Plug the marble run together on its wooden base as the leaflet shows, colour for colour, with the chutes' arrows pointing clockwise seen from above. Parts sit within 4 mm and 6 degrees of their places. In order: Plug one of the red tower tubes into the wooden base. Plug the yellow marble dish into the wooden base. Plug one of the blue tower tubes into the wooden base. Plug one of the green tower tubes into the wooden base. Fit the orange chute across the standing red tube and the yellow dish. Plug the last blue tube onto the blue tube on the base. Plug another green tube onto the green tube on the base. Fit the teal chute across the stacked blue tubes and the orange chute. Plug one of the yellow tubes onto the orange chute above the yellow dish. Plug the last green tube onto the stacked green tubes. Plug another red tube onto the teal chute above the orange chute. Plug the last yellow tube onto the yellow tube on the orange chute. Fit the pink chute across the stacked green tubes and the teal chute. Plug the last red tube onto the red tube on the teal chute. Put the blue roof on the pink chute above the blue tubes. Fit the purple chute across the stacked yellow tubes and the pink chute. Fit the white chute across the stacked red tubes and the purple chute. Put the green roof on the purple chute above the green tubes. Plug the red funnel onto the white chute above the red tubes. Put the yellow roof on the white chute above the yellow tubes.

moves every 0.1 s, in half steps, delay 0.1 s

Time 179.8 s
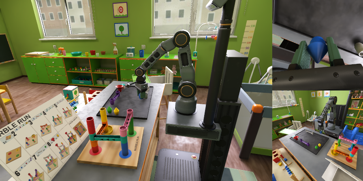C523 R501624511500600501454499589038e563522491

R478466398498494500500
R478466396498494499500
R478466396498494499500
R478468396
R478468398498496500500
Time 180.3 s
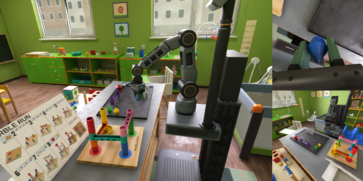C523 R495613483500600501449499586038e567521486

R478466398498494500500
R478466396498494500500
R478468396498494500500
R478468396
R478468398500496498500
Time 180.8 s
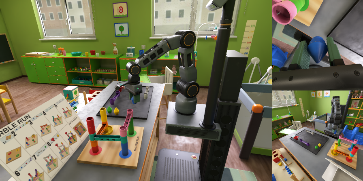C523 R490603456500600501445499584038e564522482

R478468398500494498500
R476468397498494500500
R478468396498494500500
R478472396498494500500
R478478396498496500500
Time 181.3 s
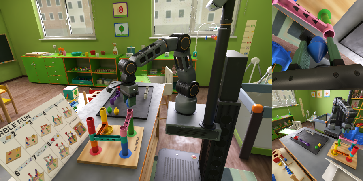C523 R484594428500600501441499581038e554526473

R478486396498496500500
R481504400500494500500
R483522407500494500500
R485542434498496500500
R491556463498496500500
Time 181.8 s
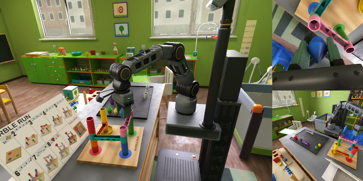C523 R478593401500600501437499578038e542535457

R497550486
R499538496
R500520500
hold
hold
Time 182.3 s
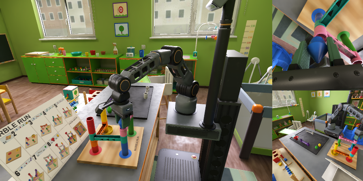C523 R477603398500600500436500577038e539539453

hold
hold
hold
R500502502
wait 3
R498502507
R495504512
R496508509
R499512502
R500514500
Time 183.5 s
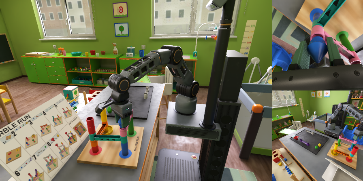C523 R477604400500600500436500577038e539539454

R500516500
R500518502
R500520502
hold
hold
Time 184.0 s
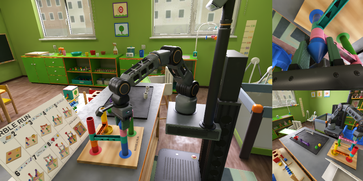C523 R477608400500600500436500577038e539539453

R500504500500500500516
R500502500
hold
hold
hold
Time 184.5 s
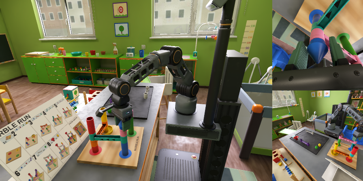C523 R477608400500600500436500577052e539539453

hold
R500482500500500500485
R499458502
R496438516500498500500
R492432535500496500500
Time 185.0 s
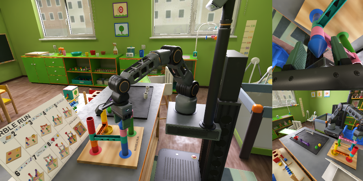C523 R477603400500600500436500577053e539539454

R486454567500492500500
R482486591500488500500
R479510602500488500500
R479520604500488500500
R479528602500486500500
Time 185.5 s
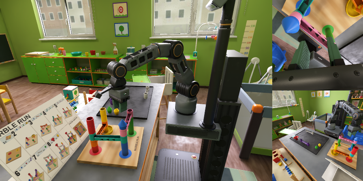C523 R473594419500600500430500572039e543532464

R479532602500486500500
R478532601502488500500
R481530602502488500500
R481532602500488502500
R479532602500488502500
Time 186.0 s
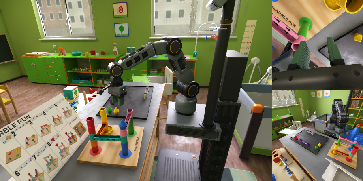C523 R467602447501600500422501562039e543530474

R478532601502486500500
R480532600502486500500
R480532600500488500500
R480532600500488500500
R478532601502488501500
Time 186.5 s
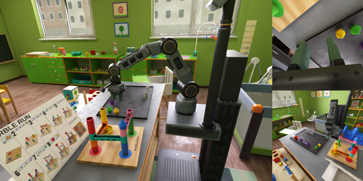C523 R461610475500600500415501552039e539531483

R478532601502486501500
R480532600500486500500
R478532601500488500500
R479532602502488501500
R480532600502488501500
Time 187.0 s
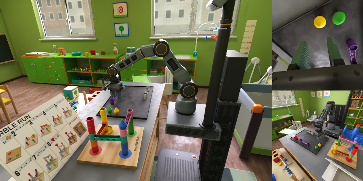C523 R455618502501600499409501541039e531536492

R480532600500488500500
R480532600500486500500
R478532601500486502500
R480532600500488502500
R480532598502488500500
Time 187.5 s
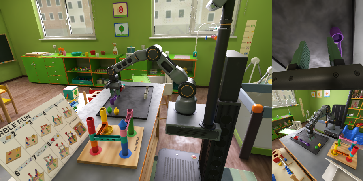C523 R450626530500600500404500529039e523545505

R481532594502488500500
R483528581500490502500
R486522566500492502500
R489516546
R493512531
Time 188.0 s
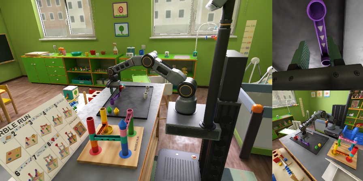C523 R445633552500600499402500520039e516560517

R498506515
hold
hold
hold
hold
hold
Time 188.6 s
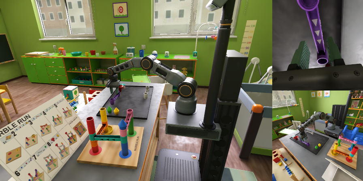C523 R444635558500600500402500519039e515563519

R500512500
R500524502
R500536502
R500542502
R500544500
R500540500
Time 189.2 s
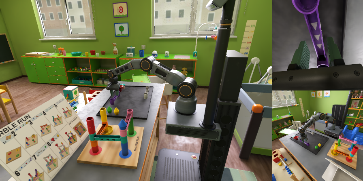C523 R444642558500600500402500519039e514566520

R500532500
R500522500
R500512500
hold
hold
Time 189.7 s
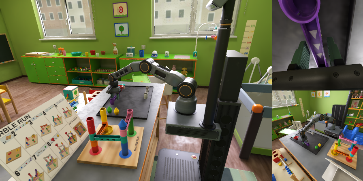C523 R444649558500600500402500519039e513569521

R500502500500500500461
hold
hold
hold
hold
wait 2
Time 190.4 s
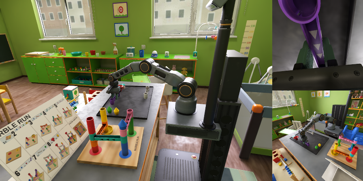C523 R444649558500600500402500519023e513569521

hold
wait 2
R500482500
R501462496500502500500
R511448479500512500500
R518442456500522500500
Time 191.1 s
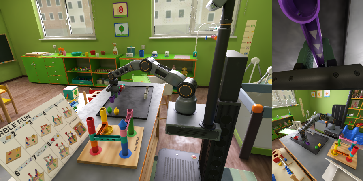C523 R444644558500600500402500519023e514567520

R524444440500530500500
R530454430500534498500
R530460424500536498500
R532462422500536498500
R532464422498536500500
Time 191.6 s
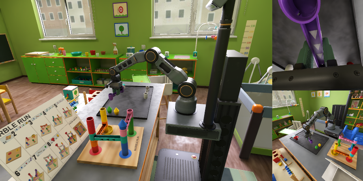C523 R452629539500600501413500549023e522549510

R532466424498536500500
R532468422500536498500
R532468422500536498500
R532468422498536499500
R534466421498536500500
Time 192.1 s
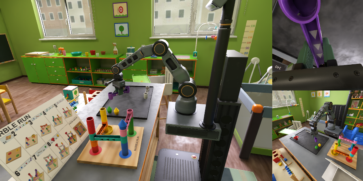C523 R460621520500600501432499573023e533536499

R532468422500534500500
R532468422500534498500
R532468422498536499500
R533466419498536499500
R531468420500536498500
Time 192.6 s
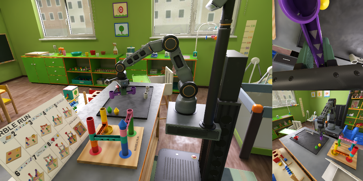C523 R470610497500600500463500593023e545528490

R532468422500536500500
R532468422500536500500
R532466422498536499500
R530468424498534499500
R531470426500532500500
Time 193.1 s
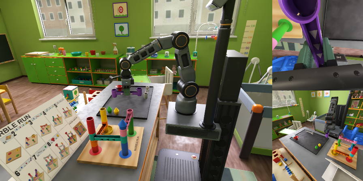C523 R479601475500600500497500600023e556524484

R525474436500528500500
R520480449500522498500
R513486464498512499500
R510490475
R505496486
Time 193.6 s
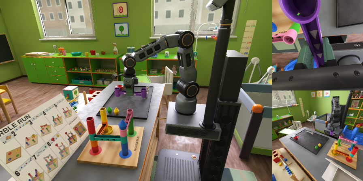C523 R485595461500600500516500599023e562522483

R501500496500500500500
hold
hold
R490508492
R479512483
R468518471
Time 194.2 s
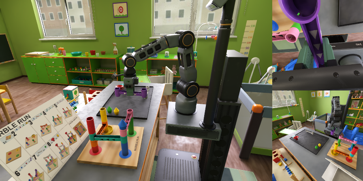C523 R484595459500600500516500599023e562523482

R460520465
R455522462500498502500
R453522460
R455522462500498500500
R461520467
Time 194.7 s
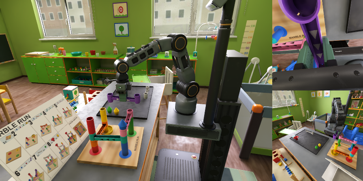C523 R473599450500600501515499599023e549527477

R468518471
R474514478
R481510484
R487508491
R495508495
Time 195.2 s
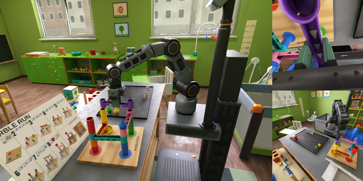C523 R465603443500600501515499599023e540532472

R500512498
R500516500
R500518500
R500518502
R500518502
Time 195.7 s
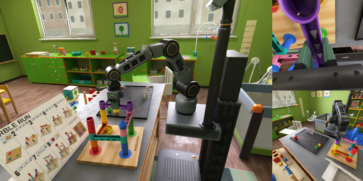C523 R464606442500600500515499599023e539533471

R500512500
hold
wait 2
R500504500500500498516
R500502500
hold
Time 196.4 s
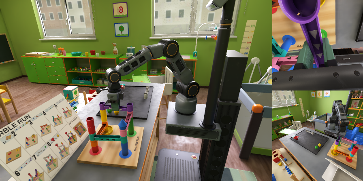C523 R464608442500600501515499599023e538533471

hold
hold
hold
hold
hold
R500480500
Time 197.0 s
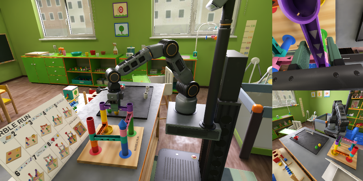C523 R464608442500600501515499599039e538533471

R503460505
R512452532499508502500
R522460562500518502500
R530480585500528502500
R535506598500532502500
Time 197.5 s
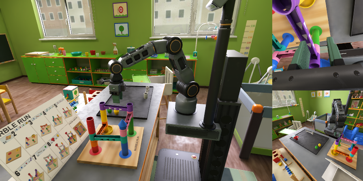C523 R467599449499600500521500598039e544529475

R536522602500532502500
R536526602502534501500
R536528602502534501500
R536530602503532503500
R536532602503532503500
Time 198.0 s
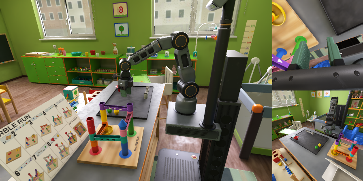C523 R477604479497600501553500585039e556524484

R536532600502534501500
R536532600504534501500
R536532602504534501500
R536530602502532501500
R534532603502532501500
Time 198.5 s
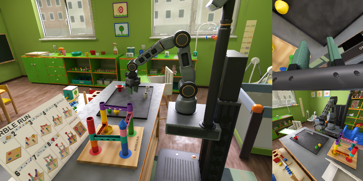C523 R488612507496600505577500564039e561523489

R534532603504534501500
R536532602504534501500
R536532602504532501500
R537532604504532501500
R536532602504534501500
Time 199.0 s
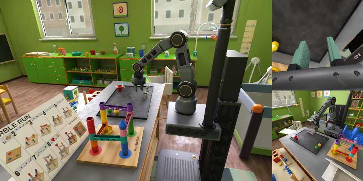C523 R497620532496600508592500540039e560523495

R536532602504534501500
R534532603504534499500
R534532603506532499500
R536532602506532499500
R535530598504532501500
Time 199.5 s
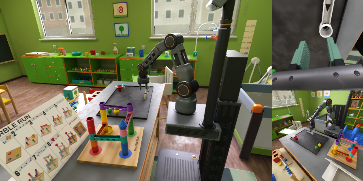C523 R508628562500599512600500506039e555527508

R530528585504528501500
R524524570504522499500
R515518552502512500500
R509512535
R504506517
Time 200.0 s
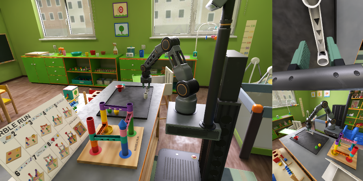C523 R515634580502599513599500486039e552533520

hold
hold
hold
hold
R501512498500502500500
R503524497
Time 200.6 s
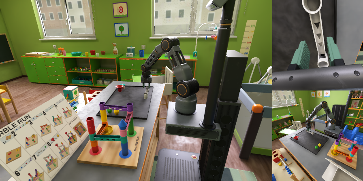C523 R515634582502599514599500486039e552534522

R501538498
R500544500500502500500
R500544500
R500540500
R500532500
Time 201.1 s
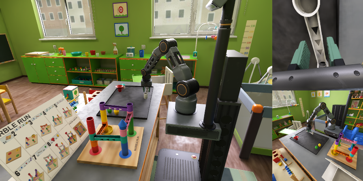C523 R515644582502599514599500485039e549537525

R500524500
R500512500
hold
hold
R500502500500500500461
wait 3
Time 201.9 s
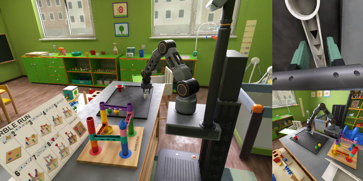C523 R515648582502599514599500485039e548539528

hold
hold
hold
hold
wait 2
R500480500
